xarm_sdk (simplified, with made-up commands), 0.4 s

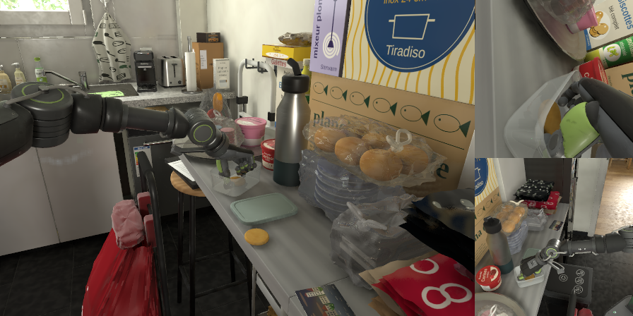R 658 -349 929, -3 -34 -94, 99 -11 0, 34, tips 18 17 99, 19 83 99, 6 50 70, -12 47 61, -26 44 57. Camera -65 -634 1320, 86 34 -38, 37 -93 0
arm.set_servo_cartesian([658.1, -349.2, 928.5, 179.8, 20.0, 83.7])
arm.set_gripper_position(347)
arm.move_thumb(18.3, 16.5, 99.2)
arm.move_index(18.5, 83.4, 98.7)
arm.move_middle(6.2, 50.2, 69.7)
arm.move_ring(-12.3, 47.2, 61.2)
arm.move_little(-25.8, 43.6, 56.7)

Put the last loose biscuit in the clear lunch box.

arm.set_servo_cartesian([658.3, -349.6, 938.6, 179.8, 20.1, 83.7])
arm.set_gripper_position(339)
arm.move_thumb(18.4, 16.8, 99.6)
arm.move_index(18.7, 82.7, 98.2)
arm.move_middle(6.2, 50.3, 70.0)
arm.move_ring(-12.3, 46.2, 63.7)
arm.move_little(-25.7, 43.5, 57.0)
